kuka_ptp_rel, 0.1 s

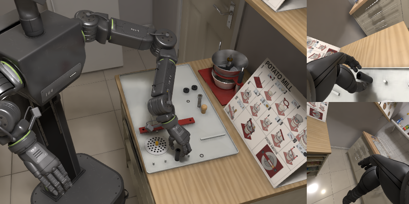R joints 142 87 -119 137 80 -80 51, 401 -300 318, 0 0 -100, 100 0 0, 81, tips 13 -10 103, 18 89 104, 3 90 105, -11 90 102, -24 88 86. L joints 71 39 -94 103 35 -64 75, 550 118 62, 0 0 -100, -100 5 0, 34, tips 12 -16 104, 20 -63 105, 5 -63 105, -8 -34 55, -18 -32 50. Torso joints 776. Base. Camera 848 -521 1012, -38 60 -70, 84 54 0

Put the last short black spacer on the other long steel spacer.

L: GRIP(34.1)
L: SET_thumb({thumb_x -0.1, thumb_y -1.1, thumb_z 0.0})
